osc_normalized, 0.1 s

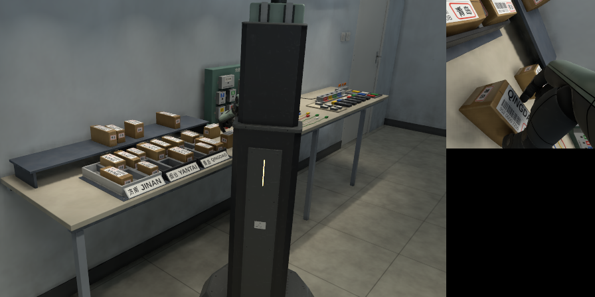R 526 250 -5, 39 -16 -91, 39 92 0, 43, tips 19 13 149, 19 98 150, 8 52 89, -13 48 80. Base. Camera -1602 -93 666, 93 17 -34, 19 -98 3

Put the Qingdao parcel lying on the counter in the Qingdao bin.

[0.000, 0.000, 0.000, 0.000, 0.000, 0.000, 0.37, 0.000, 0.000, 0.000, 0.000, 0.000, 0.000, 0.000, 0.000, 0.000, 0.000, 0.000, 0.000, 0.000, 0.000, 0.000]
